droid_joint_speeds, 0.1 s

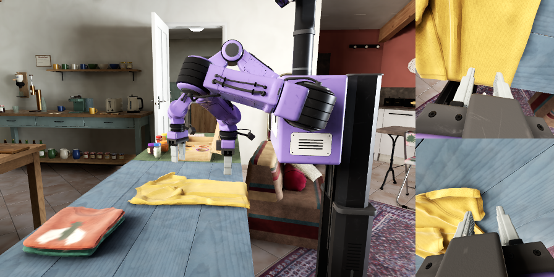R joints 136 5 10 98 -5 -46 50, 530 -207 885, -1 0 -100, -36 -93 0, 42. L joints 107 0 70 111 -59 -78 133, 301 -85 881, 0 0 -100, 7 -100 0, 36. Torso joints 733. Base. Camera 223 940 1197, 15 -97 -19, -99 -15 0

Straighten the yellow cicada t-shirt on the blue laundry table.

[-0.06, -0.03, 0.04, -0.04, -0.01, -0.02, -0.03, 0.56, -0.08, -0.36, 0.03, -0.25, 0.00, -0.01, 0.14, 0.62, 0.007, 0.000, 0.000, 0.00]
